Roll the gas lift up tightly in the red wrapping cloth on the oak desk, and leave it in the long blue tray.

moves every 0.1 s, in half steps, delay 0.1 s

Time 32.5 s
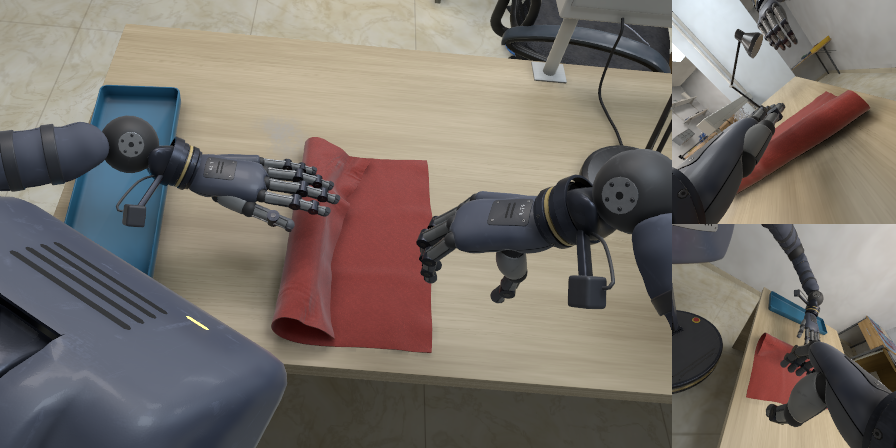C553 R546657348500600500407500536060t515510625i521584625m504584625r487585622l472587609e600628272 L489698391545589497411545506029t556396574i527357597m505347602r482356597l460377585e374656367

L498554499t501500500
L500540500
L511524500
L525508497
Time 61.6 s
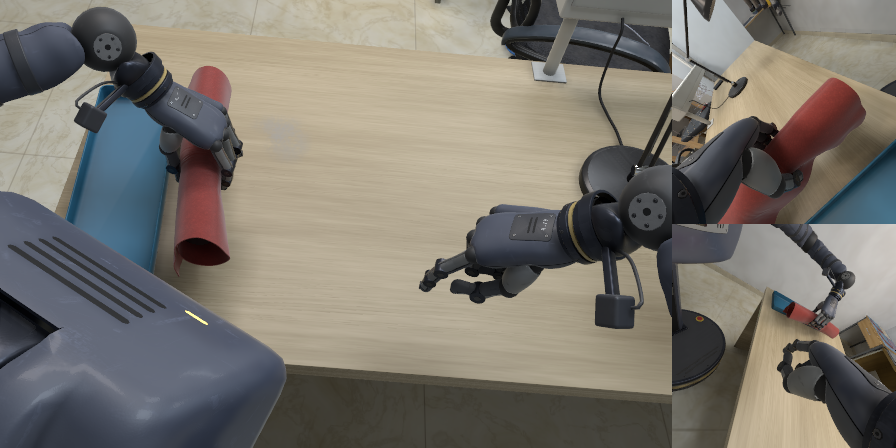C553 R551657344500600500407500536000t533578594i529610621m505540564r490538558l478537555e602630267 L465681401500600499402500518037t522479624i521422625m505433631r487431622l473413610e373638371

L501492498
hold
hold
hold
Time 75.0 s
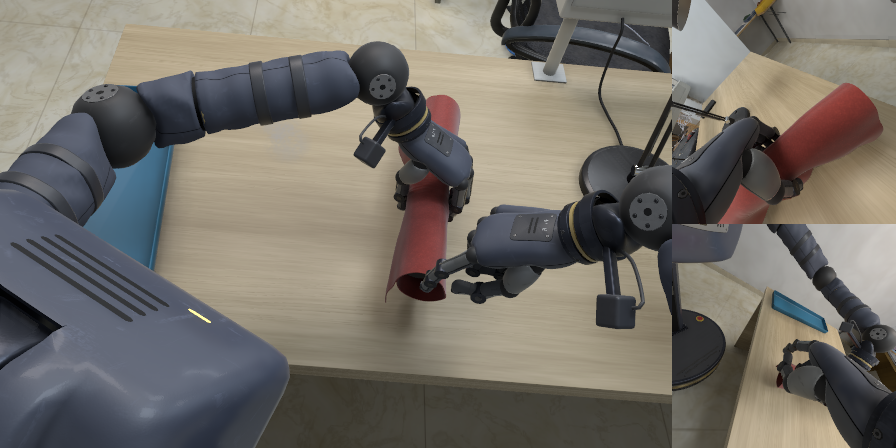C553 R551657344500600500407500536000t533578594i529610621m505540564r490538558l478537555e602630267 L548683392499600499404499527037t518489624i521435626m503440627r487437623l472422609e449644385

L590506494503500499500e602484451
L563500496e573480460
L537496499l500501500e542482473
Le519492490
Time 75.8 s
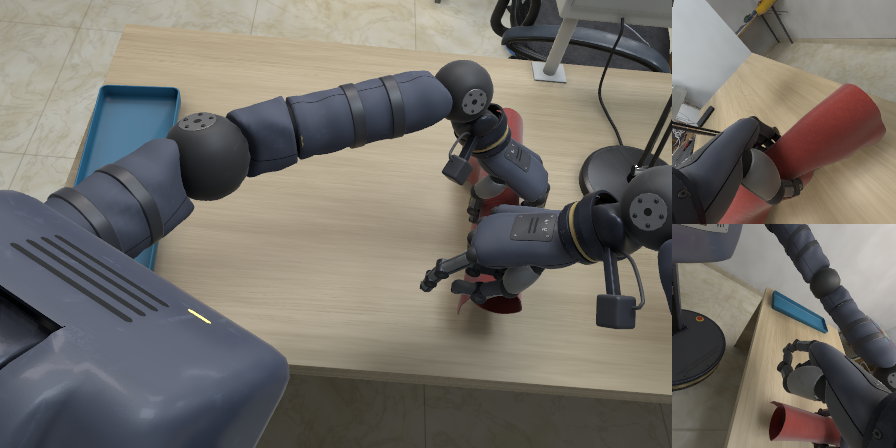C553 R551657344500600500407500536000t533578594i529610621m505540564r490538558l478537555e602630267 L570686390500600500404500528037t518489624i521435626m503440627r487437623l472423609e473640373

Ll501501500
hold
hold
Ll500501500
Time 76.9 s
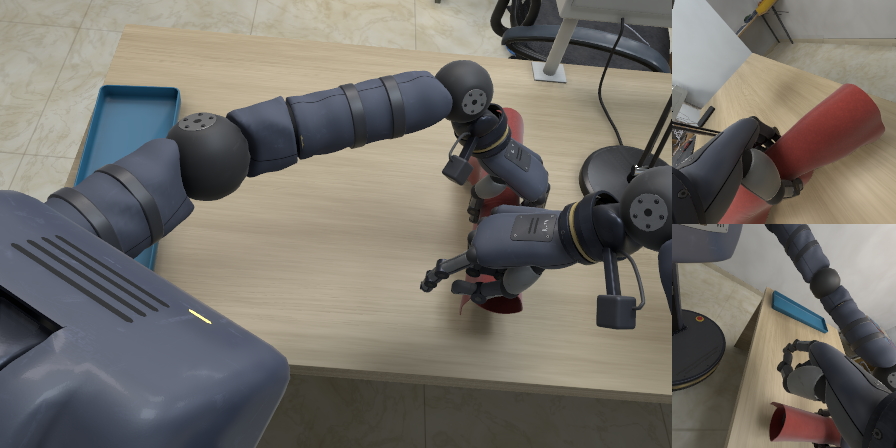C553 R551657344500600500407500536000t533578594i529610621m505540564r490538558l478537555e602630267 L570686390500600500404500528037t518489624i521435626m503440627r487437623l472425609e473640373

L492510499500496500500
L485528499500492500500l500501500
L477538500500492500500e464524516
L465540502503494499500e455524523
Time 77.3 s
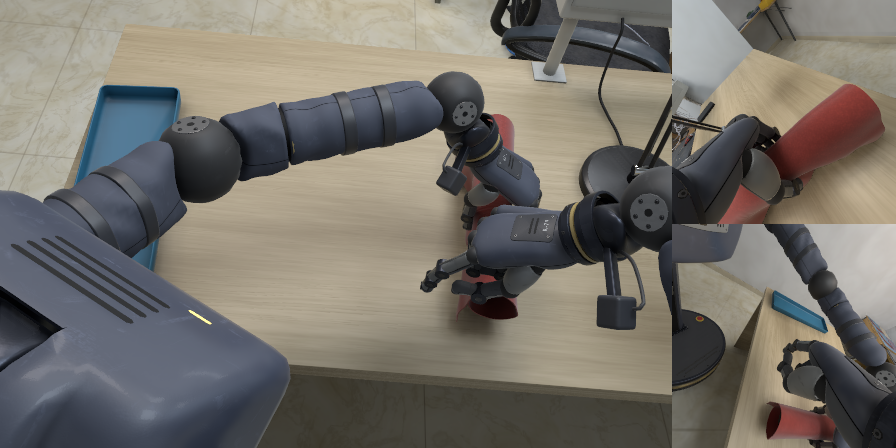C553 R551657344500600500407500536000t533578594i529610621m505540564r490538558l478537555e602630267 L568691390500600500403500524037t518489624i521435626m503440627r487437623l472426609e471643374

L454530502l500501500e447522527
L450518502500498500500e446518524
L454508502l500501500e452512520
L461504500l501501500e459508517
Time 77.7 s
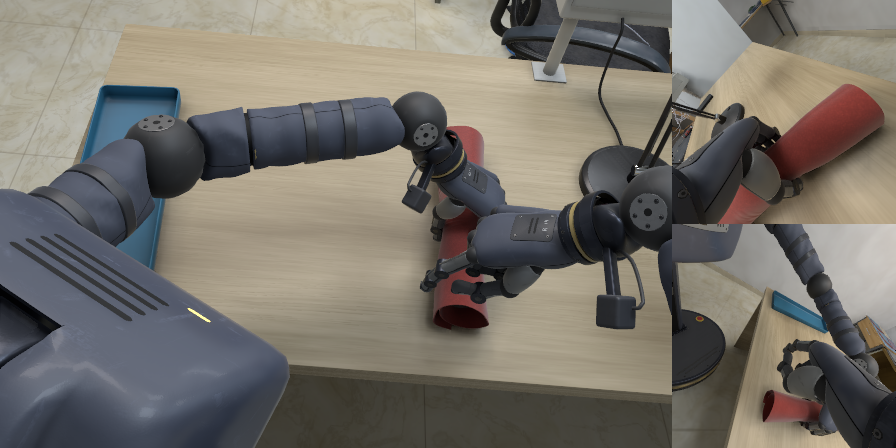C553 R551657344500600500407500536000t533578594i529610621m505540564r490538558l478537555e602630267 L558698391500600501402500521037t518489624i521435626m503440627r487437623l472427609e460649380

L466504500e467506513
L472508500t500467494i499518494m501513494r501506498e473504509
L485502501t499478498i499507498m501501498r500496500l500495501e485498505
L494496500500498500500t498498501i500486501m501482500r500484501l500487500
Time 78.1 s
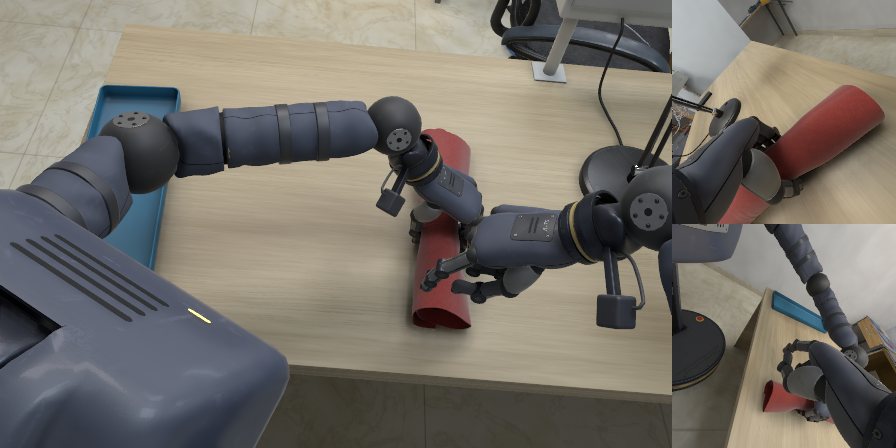C553 R551657344500600500407500536000t533578594i529610621m505540564r490538558l478537555e602630267 L552701392500600500402500521037t518489624i521434626m503440627r487437623l473427609e452651382

L496490499500496500500t497511501i500476500m500468499r500471499l500479497
L496492500500494500500t498516500i500474498m500473498r501474498
L491500501499494502500i500482498m500484498r501484498
L491504501499494502500t500505499i500493499m500493498r500493499
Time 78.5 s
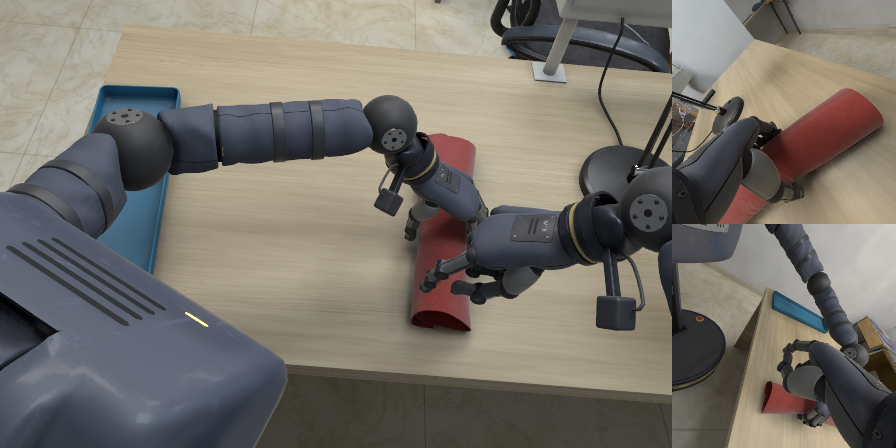C553 R551657343500600500407500536000t533578594i529610621m505540564r490538558l478537555e602630267 L551700392501600500402501518075t515499625i521408626m504410626r487409622l472407607e450650383

L493504502500494500500r500498500l500499500
L493502502500494500500i500502500
Ll500499500
L497500501500498500500
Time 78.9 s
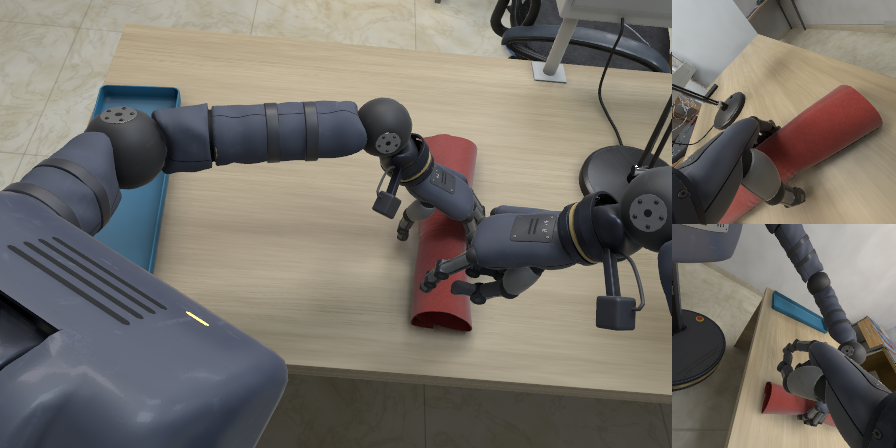C553 R551657344500600500407500536000t533578594i529610621m505540564r490538558l478537555e602630267 L550700392501600500401501514081t515501624i521405625m504405625r487405622l472405607e448650384

hold
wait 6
L498502499
hold
hold
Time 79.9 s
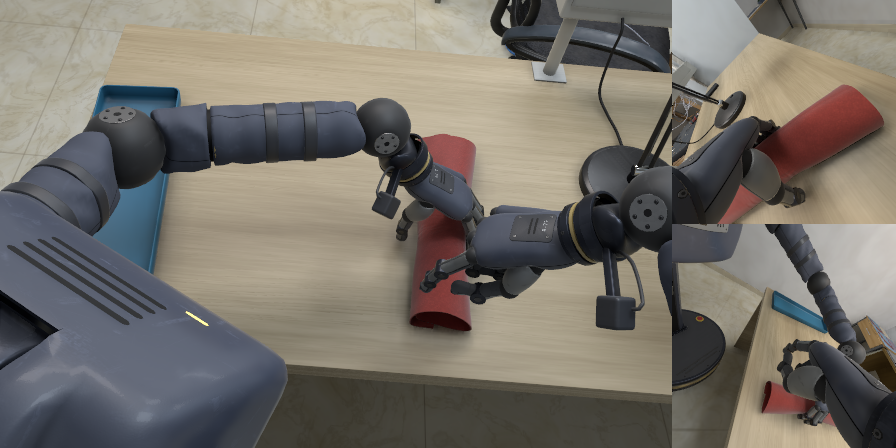C553 R551657344500600500407500536000t533578594i529610621m505540564r490538558l478537555e602630267 L549700392501600500401501513081t515501624i521406625m504405625r488405622l472404607e448650384

L500502500
hold
hold
L500482500
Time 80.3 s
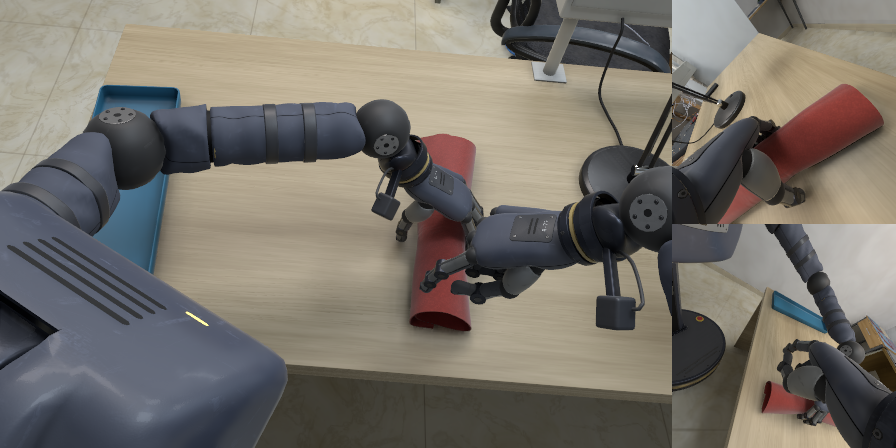C553 R551657344500600500407500536000t533578594i529610621m505540564r490538558l478537555e602630267 L549701392501600500401501513081t515501624i521405625m504405625r488405622l472404607e448651384

L500462500
L500440500
L498428499499500502500
L500436500
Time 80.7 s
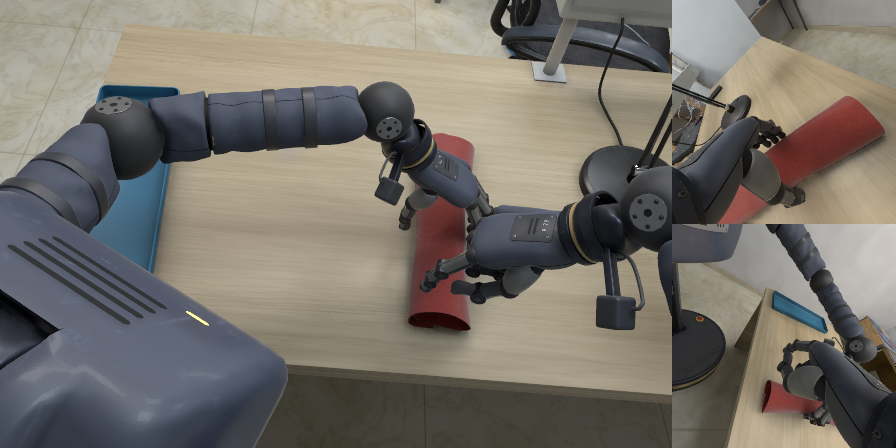C553 R551657344500600500407500536000t533578594i529610621m505540564r490538558l478537555e602630267 L549691392501600500401500513081t515501624i521406625m504405625r488405622l472404607e447647385

L500456500
L500476500
hold
hold
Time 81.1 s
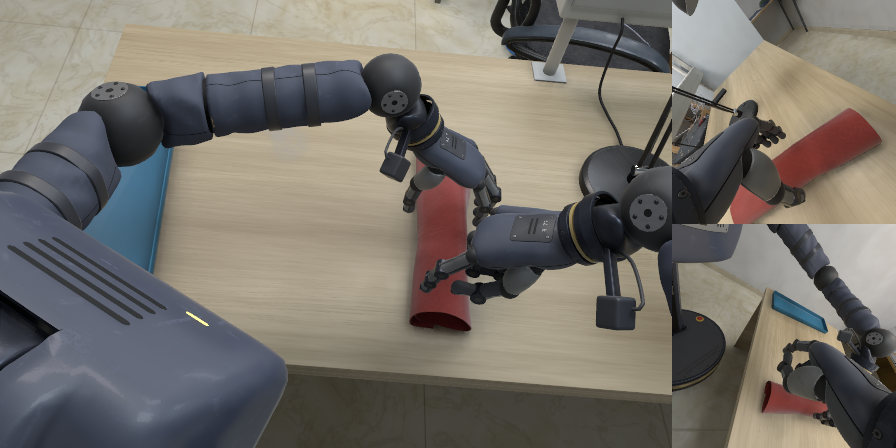C553 R551657344500600500407500536000t533578594i529610621m505540564r490538558l478537555e602630267 L549683392500600500401500513080t515501624i521406625m504405625r488405622l472404607e448642386

hold
Lt505497501i500497500
Lt532479500i501488497m500490501r500496500
Lt554452487i503469487m500475499r499488498l497495498
Lt551428468i505459476m501455487r497468490l493485491
Lt518419454i504465477m501455478r496462483l490478484
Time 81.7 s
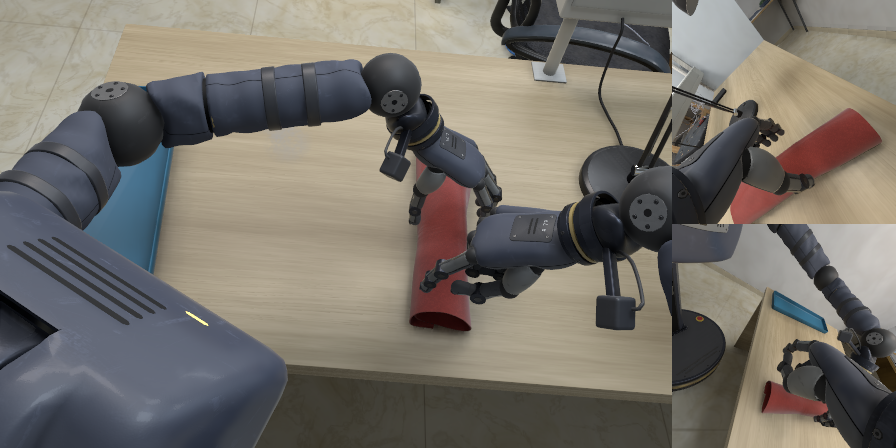C553 R551657344500600500407500536000t533578594i529610621m505540564r490538558l478537555e602630267 L549683392500600500401500513074t546483624i522393622m504394626r487401622l472403606e448642386

Lt488436459i503481484m501469480r496470483l491478482
Lt479464477i501492492r498485489l494486487
Lt486489494m500495495r499492492l497494493
Lt493497500m500497497r500495495l499498497
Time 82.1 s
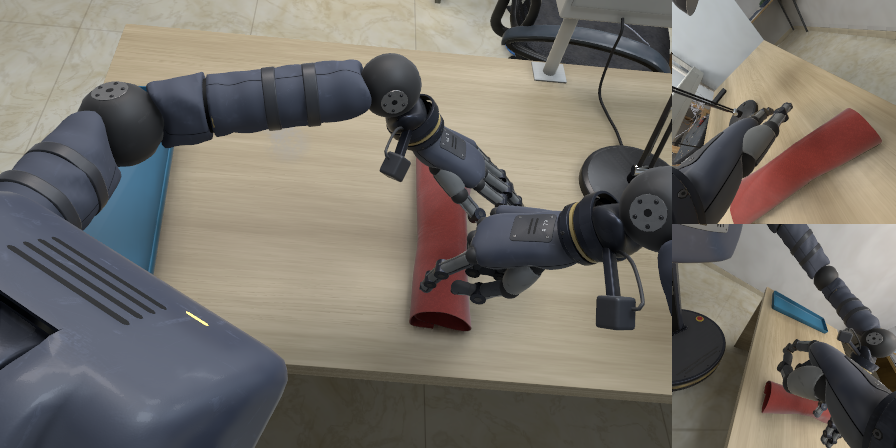C553 R551657344500600500407500536000t533578594i529610621m505540564r490538558l478537555e602630267 L549683392500600500401500513030t562399575i527358598m505349605r483362604l462381590e448642386

L504504501499500497500t497499500m500498498r500496496l499498497
L507512503499498491500t498499501
L513526505499496480500t499500500r500498499e483526500
L520540510497496469500r500498499e475544497
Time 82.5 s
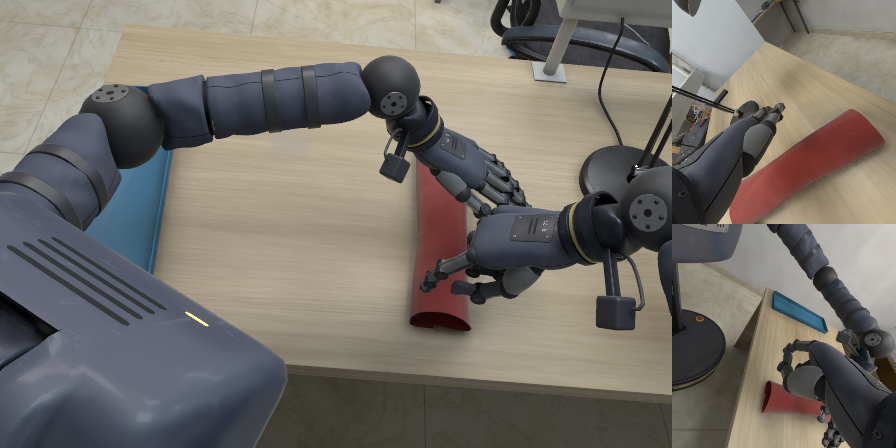C553 R551657344500600500407500536000t533578594i529610621m505540564r490538558l478537555e602630267 L550684392503600500401503513030t556396574i527356597m505346602r483357599l460378586e448644385

L528550511495496462500t498499499
L532558512495494457500t499499500
L530562511497494458500t498499500
L522566509498496467500r500500499
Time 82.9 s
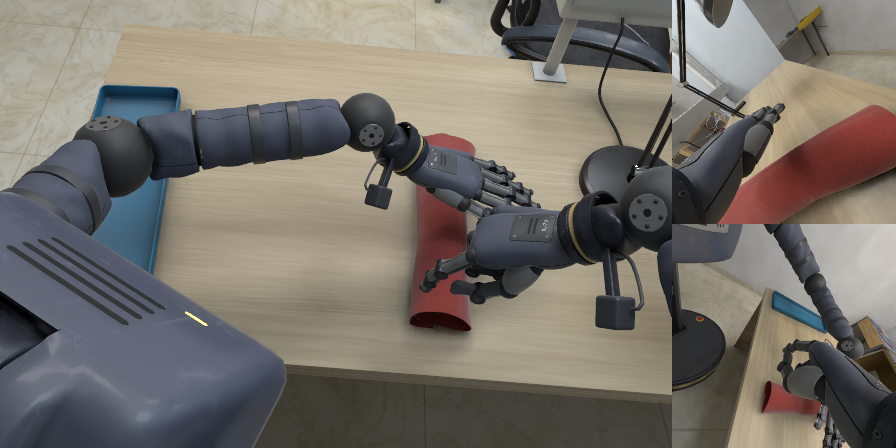C553 R551657344500600500407500536000t533578594i529610621m505540564r490538558l478537555e602630267 L557694395529596497405530509029t555396574i527356597m505346602r483355597l460377585e443657383

L515560506499498480500t501500500
L506546502499498491500r499500500
L494526500
L477510500t501500500r500500501
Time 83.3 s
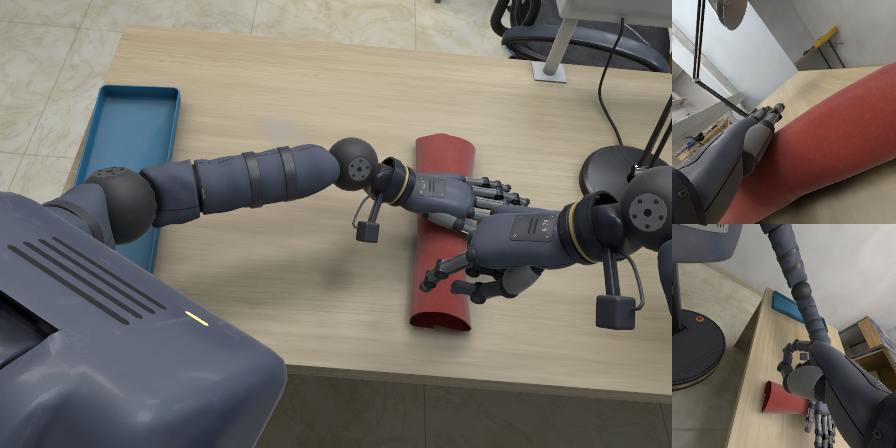C553 R551657344500600500407500536000t533578594i529610621m505540564r490538558l478537555e602630267 L561707396545589497411545506030t556396575i527356597m505346602r483355597l460377585e443670377

L452510503
L430512505
L416512506e415502508
L411510504
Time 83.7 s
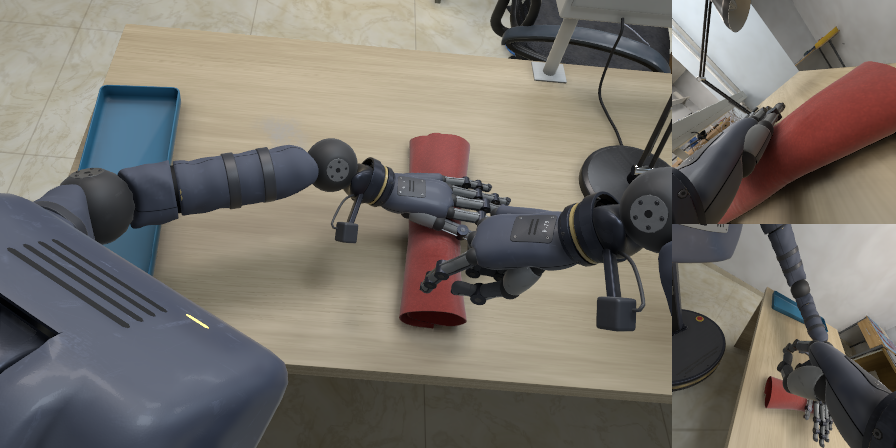C553 R551657343500600500407500536000t533578594i529610621m505540564r490538558l478537555e602630267 L552707397546589497411546505029t556396574i527356597m505346602r482355598l460377585e434671378

L411508504
L413506503
L413506503t500501502
L413504503t500502502
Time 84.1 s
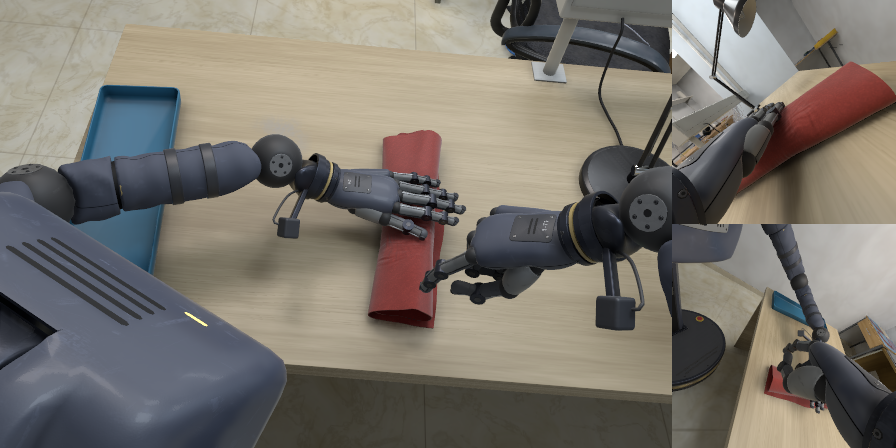C553 R551657344500600500407500536000t533578594i529610621m505540564r490538558l478537555e602630267 L533708398546589497411546505029t556395573i527356597m505346602r482355598l460377585e416671378

L423502505
L443504504t501500500r500501500
L466494500t500499500
L485478499e483478506
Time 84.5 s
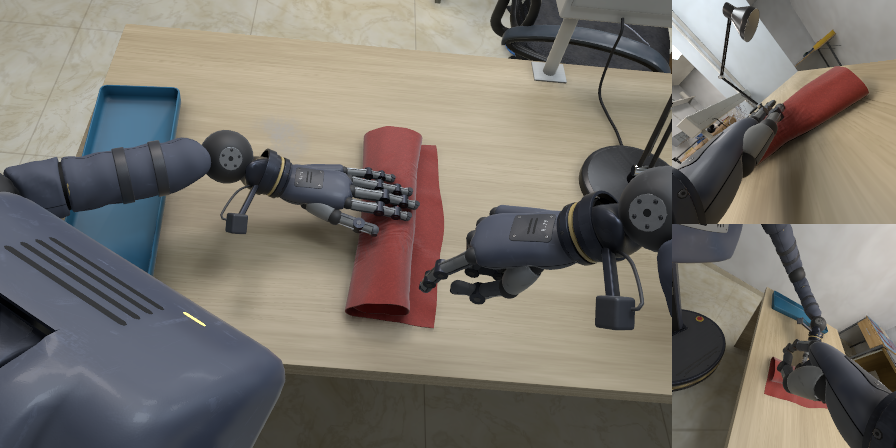C553 R551657344500600500407500536000t533578594i529610621m505540564r490538558l478537555e602630267 L518708399546589497412546506031t556397575i527355596m505346602r482354596l460377585e402670375

L511464498i500501501r500501500
L545458496t497499500r500501500
L573468494t496499500r500497496
L593486493t501500500
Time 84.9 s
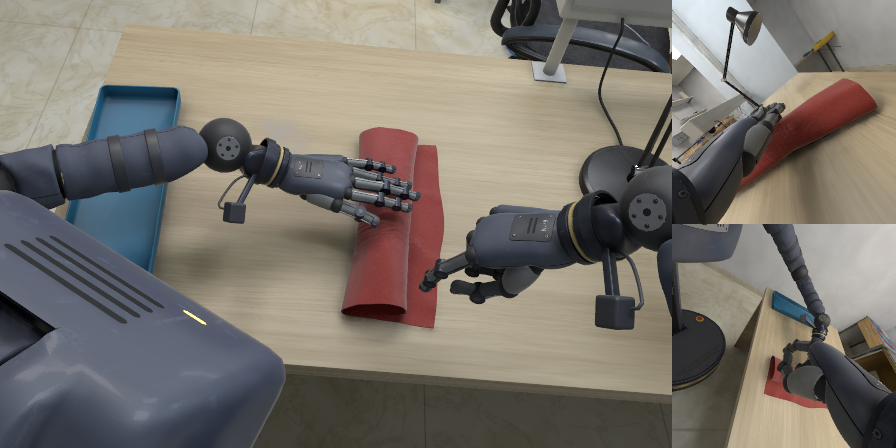C553 R551657344500600500407500536000t533578594i529610621m505540564r490538558l478537555e602630267 L520701399545589497411546506029t555396575i527357597m505346602r483359602l460377585e403667377

L586498494t502500500
L562500496
L536500497r500501500
Lt501500500r499497496
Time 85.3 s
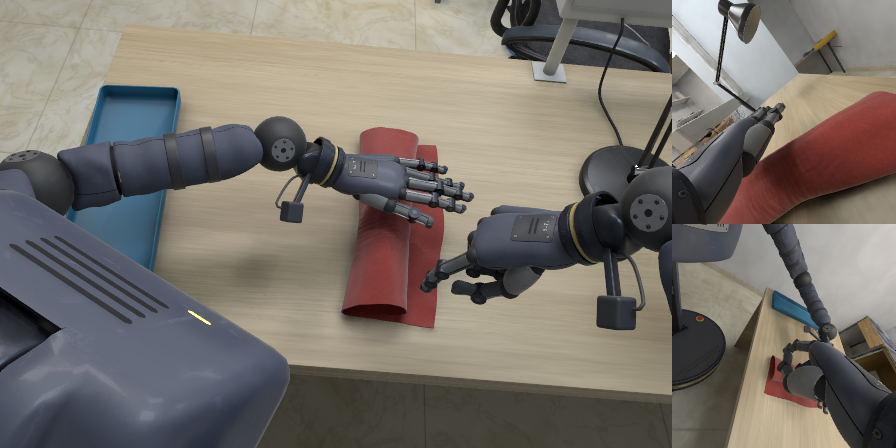C553 R551657344500600500407500536000t533578594i529610621m505540564r490538558l478537555e602630267 L538699398545589496411545506030t556396575i527357597m505346602r483358601l460377585e419667380

Lt501500500
hold
Lt498499500
L500508500t499500500r500497496
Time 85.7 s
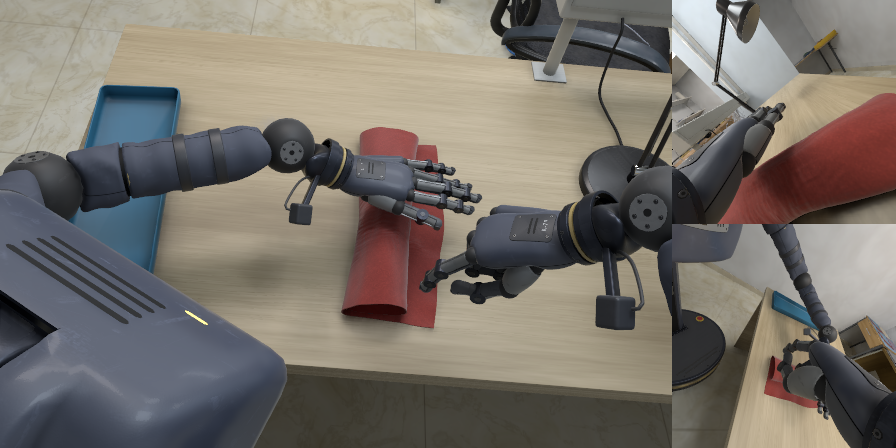C553 R551657344500600500407500536000t533578594i529610621m505540564r490538558l478537555e602630267 L539700397545589497411545506030t557396574i527357597m505346602r482358601l460377585e421667380

L498524499r500501500
L498536499r500497496e500512494
L497540501503500499500
L490532503
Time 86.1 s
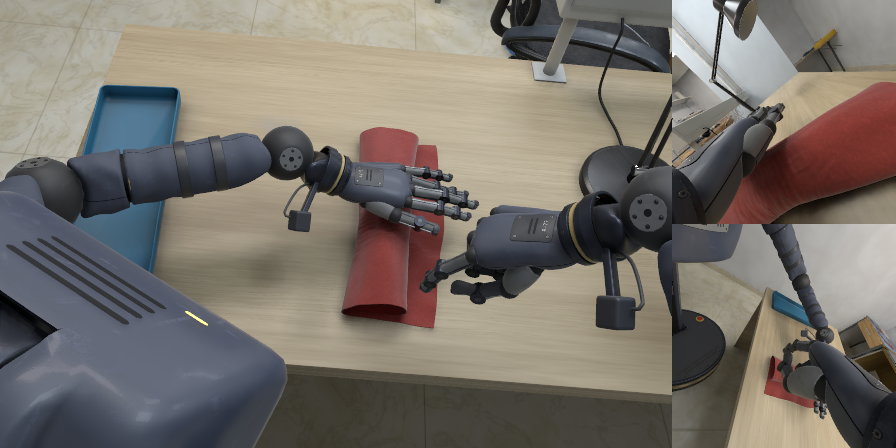C553 R551657344500600500407500536000t533578594i529610621m505540564r490538558l478537555e602630267 L539704397545589497411545506030t555396574i527357597m505346602r483360603l460377585e421669379

L476516501500500500500
L452510501
L432510504
L418510507r500501500
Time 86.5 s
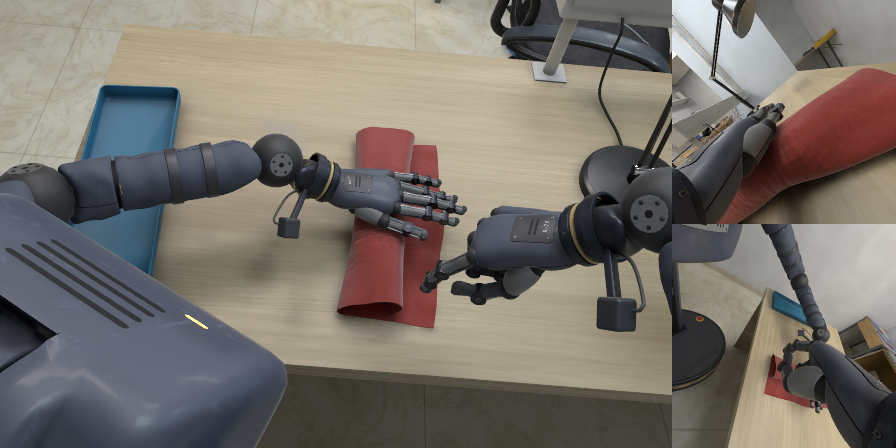C553 R551657343500600500407500536000t533578594i529610621m505540564r490538558l478537555e602630267 L534707398545589497411546506029t555396574i527357597m505347602r483358601l460377585e416671378

L412510505r500497496
L411510504t499500502
L412508505t501501502e425486482
L412506505
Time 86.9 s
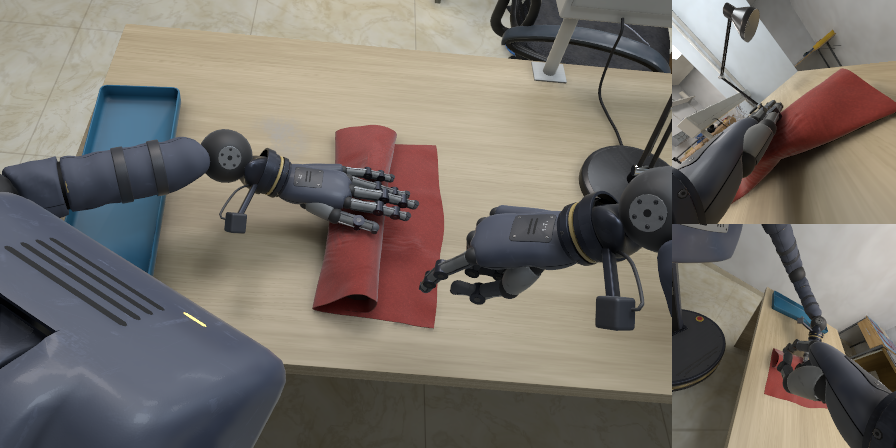C553 R551657344500600500407500536000t533578594i529610621m505540564r490538558l478537555e602630267 L516707399546589497411546506028t554395573i527357597m505347602r483359602l460377585e400670375

L415506504t502502503r500501500
L426506504t503502501r500500499
L444506502t499500500r500500498
L465498502t498499499r500500498
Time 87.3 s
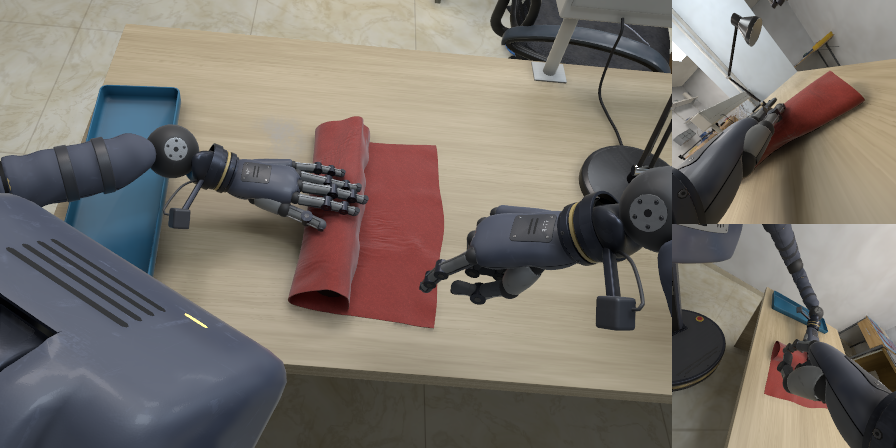C553 R551657343500600500407500536000t533578594i529610621m505540564r490538558l478537555e602630267 L499707400547588498412547506030t557397575i527357597m505347602r483356599l460377585e386667370

L485482501t500500499r499500498
L511466500t500500499r499500497
L542458497t501500500r500500499
L571466493r500499498
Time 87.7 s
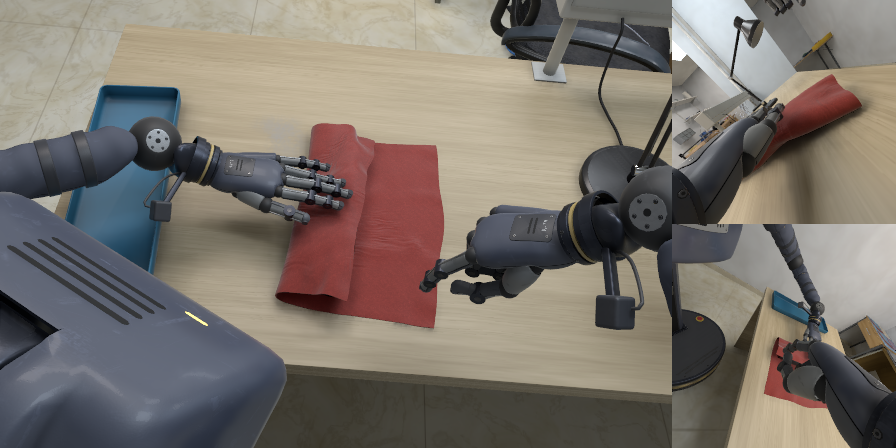C553 R551657344500600500407500536000t533578594i529610621m505540564r490538558l478537555e602630267 L495704401546589498411546506030t556396574i527357597m505346602r482356599l460377585e383664369

L590484494e570504535
L586498494
L563500496
L535500498
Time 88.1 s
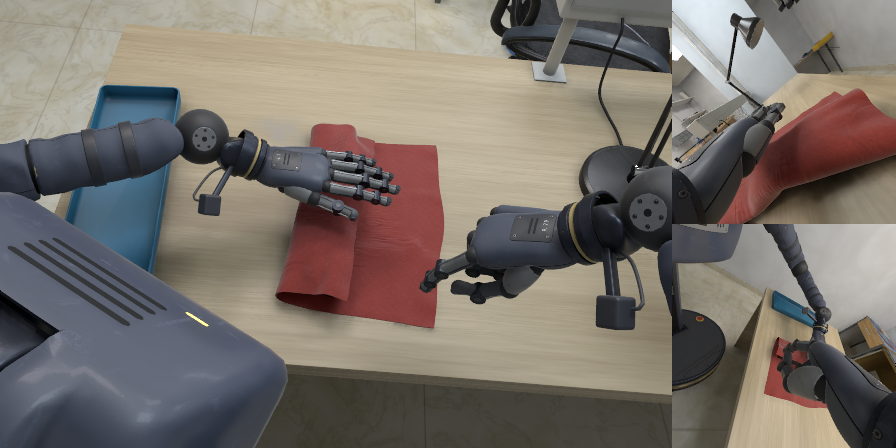C553 R551657344500600500407500536000t533578594i529610621m505540564r490538558l478537555e602630267 L513700399545589497411545506030t556396574i527357597m505346602r482355597l460377585e396665376

L511498498
L501500498
hold
hold
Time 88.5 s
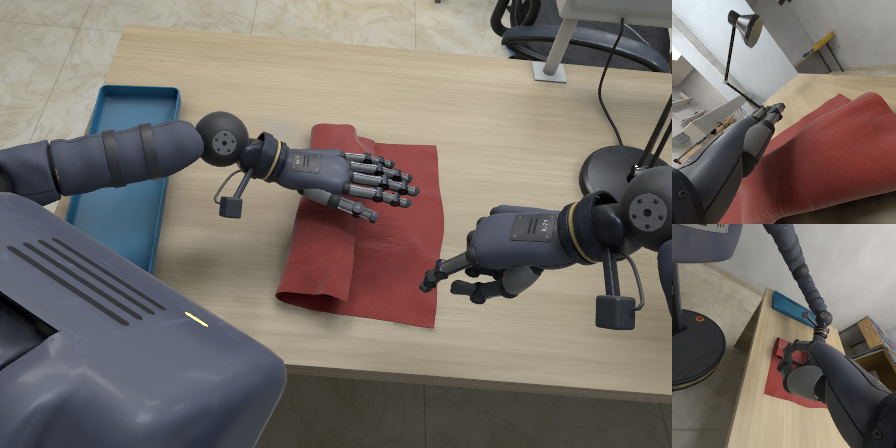C553 R551657344500600500407500536000t533578594i529610621m505540564r490538558l478537555e602630267 L517699399545589497411545506030t556396574i527357597m505346602r482355597l460377585e400666377

hold
L500518500
L500536500
L501544498
L498540499
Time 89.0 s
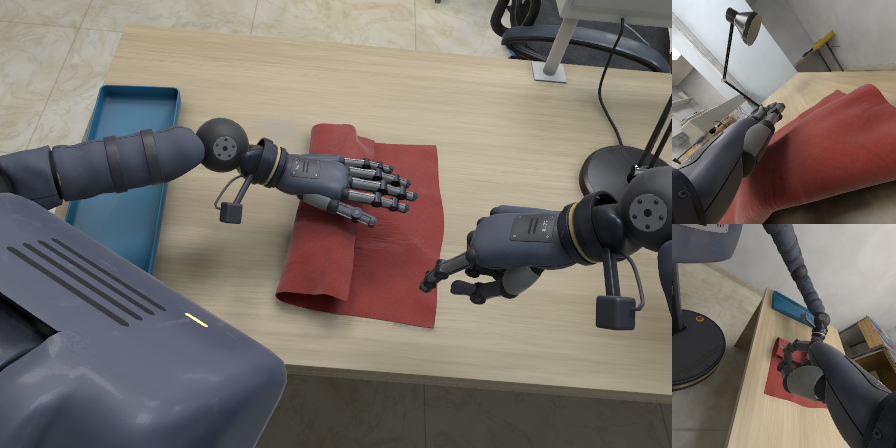C553 R551657344500600500407500536000t533578594i529610621m505540564r490538558l478537555e602630267 L517703399545589497411545506030t556396574i527357597m505346602r482355597l460377585e401668376

L485524501
L467510502
L447510503t501501501
L433512507t501502502
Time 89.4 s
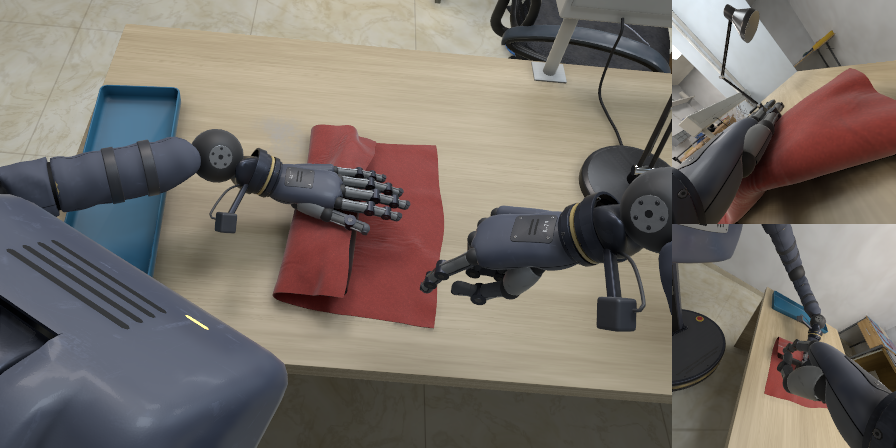C553 R551657343500600500407500536000t533578594i529610621m505540564r490538558l478537555e602630267 L514707399546589497411546506028t555395573i527357597m505346602r482355597l460377585e399670374

L425512506499502502500e443484480
L424510503t501502503
L426506504t501502503
L425506506
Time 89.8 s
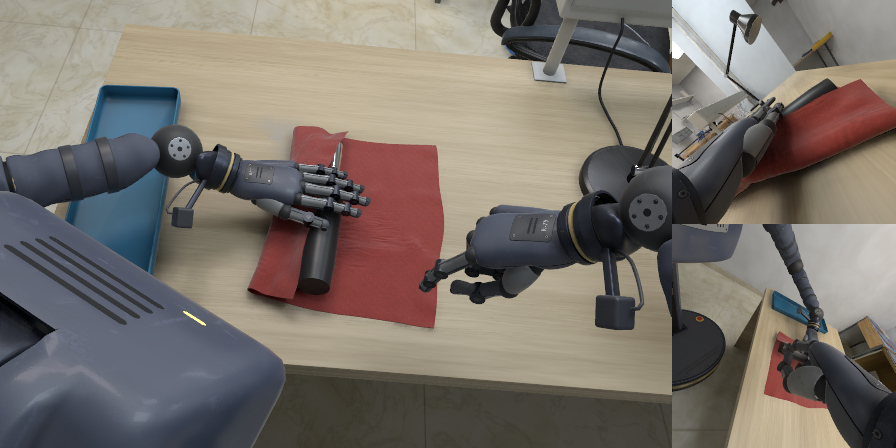C553 R551657344500600500407500536000t533578594i529610621m505540564r490538558l478537555e602630267 L499708400546589496411546506029t555395573i527357597m505346602r482355597l460377585e387667370

L426502504t500500501
L423502505t500499499
L423504505
L428504504t499499499i500502503
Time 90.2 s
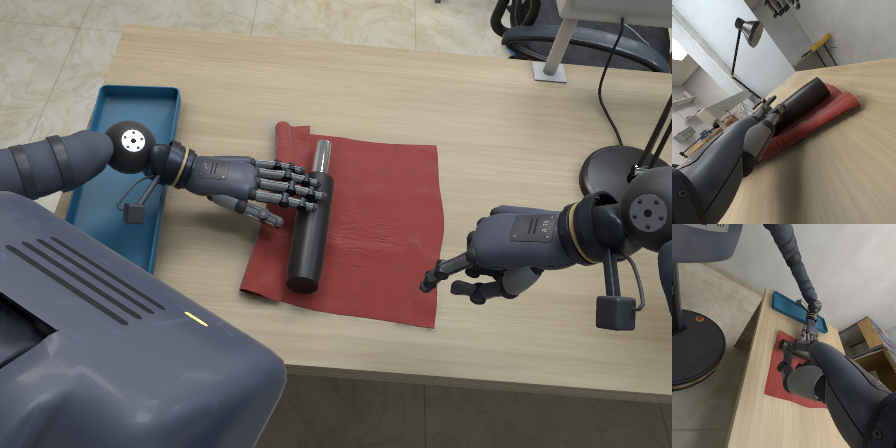C553 R551657343500600500407500536000t533578594i529610621m505540564r490538558l478537555e602630267 L483708401546589497412546506032t556397576i527355595m505345600r482354596l460377585e376663364

L444502502i500501501m500503503
L461500502t501500500
L480500501
L493500502t499500500i500499499m500499500
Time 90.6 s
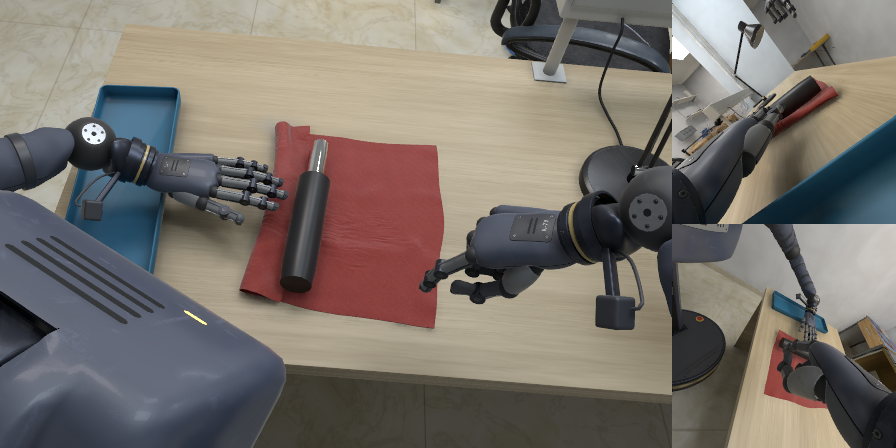C553 R551657344500600500407500536000t533578594i529610621m505540564r490538558l478537555e602630267 L471709402546589497411546506029t556396575i527357597m504347602r482355597l460377585e368659360

Lt497499500
hold
Lt496498500m500500499
Lt501500500m500499498
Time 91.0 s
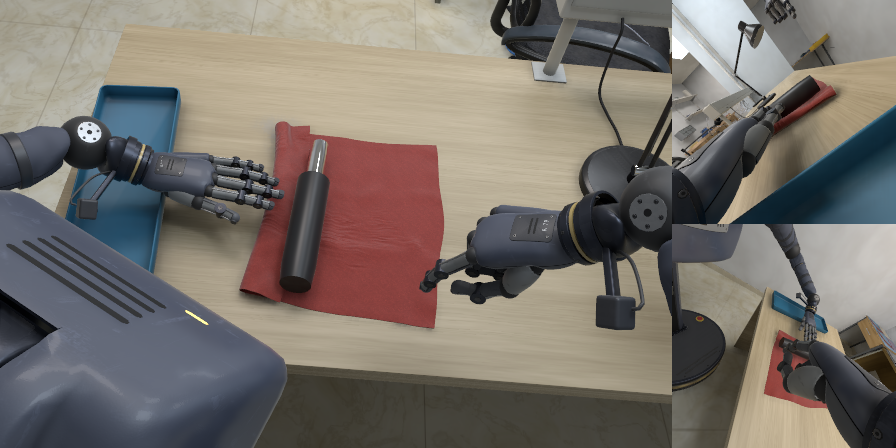C553 R551657344500600500407500536000t533578594i529610621m505540564r490538558l478537555e602630267 L470709402545589496411545506029t554396575i527356596m504346602r482355597l460377585e368659360

hold
Lt499500500m500499498
L504492500t502501500m500498497e500490506
L511478498t501500500
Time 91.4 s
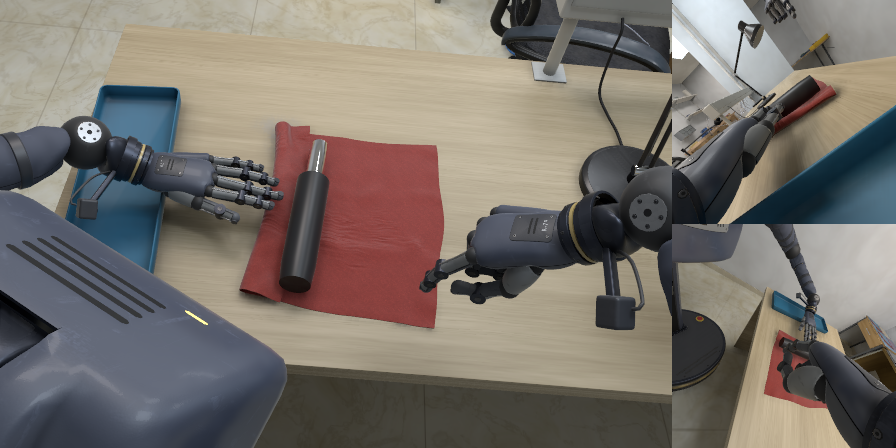C553 R551657344500600500407500536000t533578594i529610621m505540564r490538558l478537555e602630267 L470709402545589496411545506028t555396575i527356596m504348604r482355597l460377585e368659360

L531470497
L563478496m500497497
L589488498t501500500
L600494497t501500500m500497496
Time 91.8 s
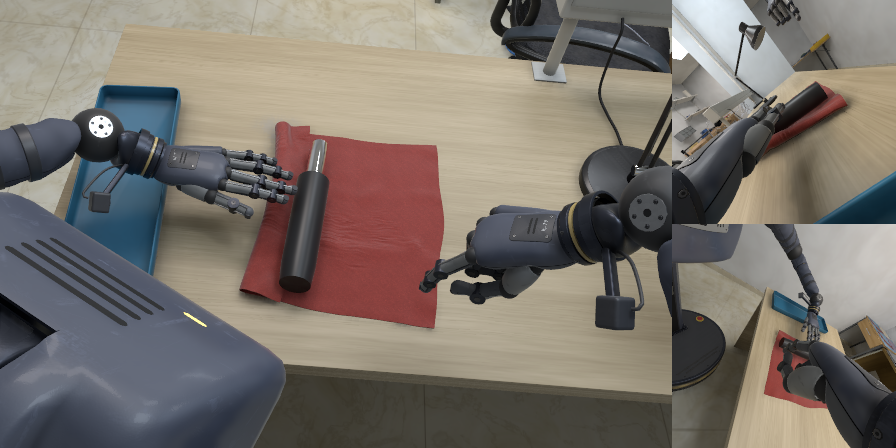C553 R551657344500600500407500536000t533578594i529610621m505540564r490538558l478537555e602630267 L477704402545589496411545506029t556396574i527356596m504349605r482355597l460377585e371659363

L598502497m500498497
L589508496t498499500m500499499
L570516497503498499500t499500500m500501500e552518522
L535526498
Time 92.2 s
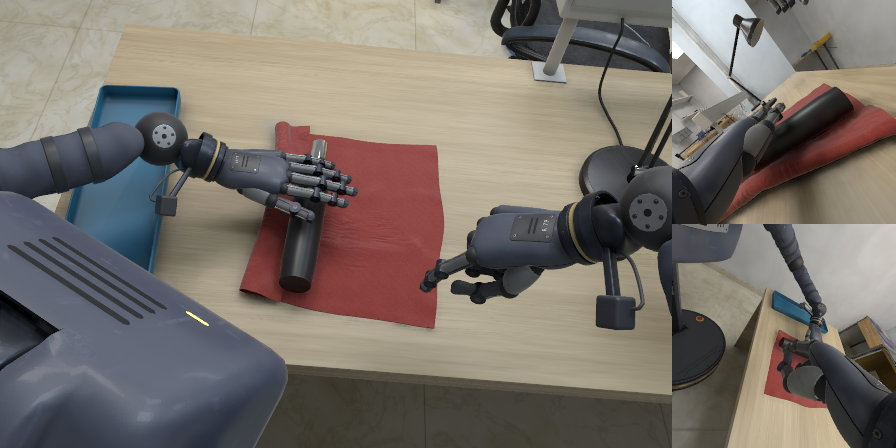C553 R551657344500600500407500536000t533578594i529610621m505540564r490538558l478537555e602630267 L498704401545589496411545506030t556396574i527356596m504345601r482355597l460377585e386666370

L513526499
L516516498
L527510497t499500501
L537510497
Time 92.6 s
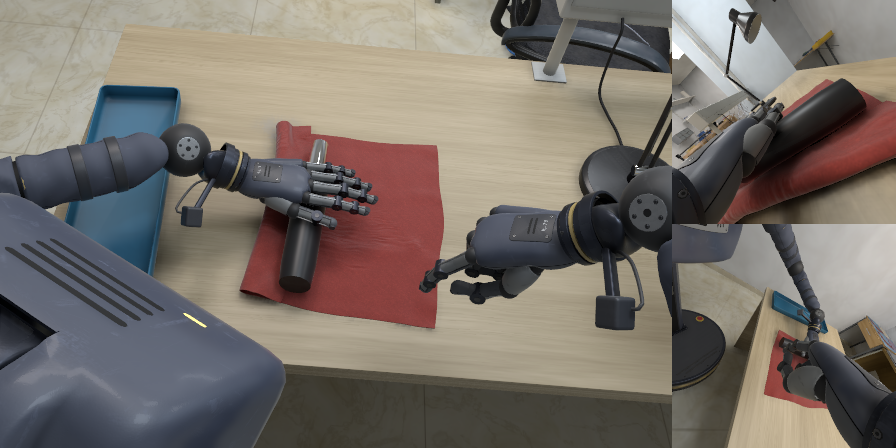C553 R551657343500600500407500536000t533578594i529610621m505540564r490538558l478537555e602630267 L505708401546589497411546506029t555396574i527356596m504347602r482355597l460377585e391668372

L542510497
L541510499t500500501
L539510498
L535510498500500500500t501500500
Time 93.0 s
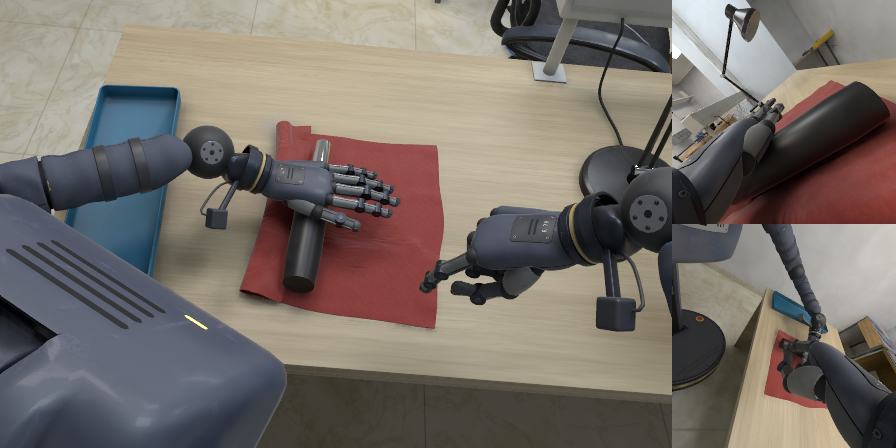C553 R551657343500600500407500536000t533578594i529610621m505540564r490538558l478537555e602630267 L513708400545589497411545506029t555396575i527356596m504347602r482355597l460377585e398670374

R496502505 L525510497t501500500
R483506511499498502500 L511508498t502500500
R467512519499496502500 L503500499
R447520531500492500500 L500484500t502500500
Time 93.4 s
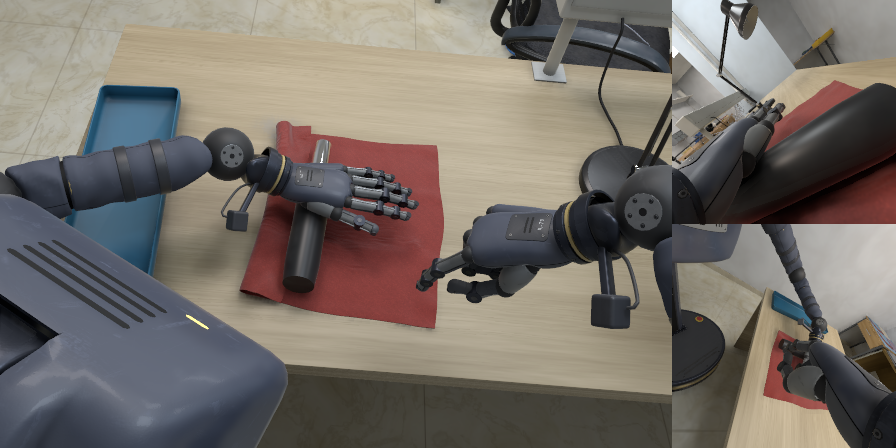C553 R549658344500600500406500535000t533578594i529610621m505540564r490538558l478537555e601630269 L519708400545589497411545506030t556396575i527356596m504347602r482355597l460377585e403671375

R430526542500490500500 L495460509500500500500t499499500
R417528548499488502500e471506575 L484438526502500507500t498499500e492456521
R413528548499488502500 L471432547502500516500t500500499e496442528
R412530550502488501500 L458438570501500524500t499500500e504440529
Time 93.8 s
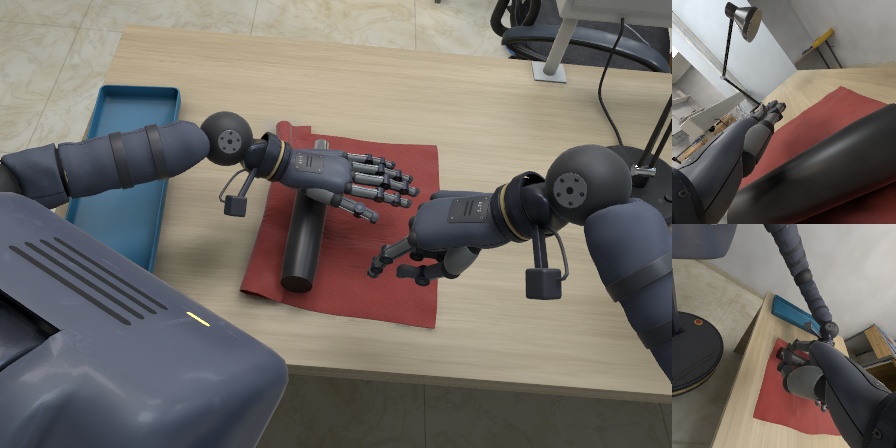C553 R535663353499600499404499528000t533578594i529610621m505540564r490538558l478537555e597632282 L517700403543590498410543506030t557397574i527356596m504347602r482355597l460377585e402666378

R412532550502488501500 L448446585501500530500t499500500
R412532550501488503500 L446446591501500530500
R412530550501488503500 L447448587501500530500
R412530550501488503500e437512568 L450452581502500529500
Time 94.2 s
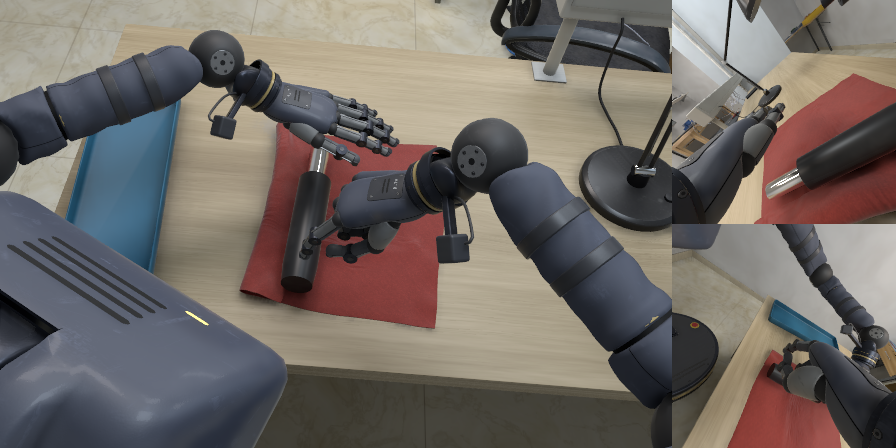C553 R516670364498600499402498519000t533578594i529610621m505540564r490538558l478537555e586635300 L506688420523597499403523507030t556397574i527356596m504347602r482355597l460377585e405653384

R416530547501488503500 L458460570501500524500
R423526543502490501500 L471472549502500518500
R437522536502492501500 L483482528502500511500
R456516526502494501500 L493492512
